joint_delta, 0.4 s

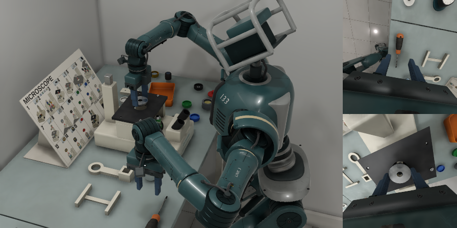R joints 111 37 -96 103 -71 94 -91, 430 -136 193, -2 0 -100, -39 -92 1, 57. L joints 117 78 -98 126 -75 101 122, 333 318 176, 1 0 -100, 95 -30 0, 48. Torso joints 292. Base. Camera 142 1357 1161, 9 -82 -56, -99 -11 -1

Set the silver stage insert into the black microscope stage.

R495505497507492494501490 B500500500
